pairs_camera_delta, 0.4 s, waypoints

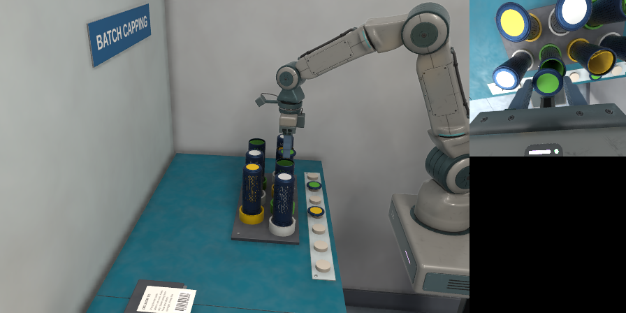R 158 -22 1256, 0 90 43, 20 -42 89, 53. Base. Camera 756, 0 -90 -43

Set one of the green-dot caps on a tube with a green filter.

position x=-3 y=+2 z=+11 rotation rx=-0.4 ry=-0.2 rz=+0.0 grip=-6 | base forward=+0 left=+0 turn_left=+0.0
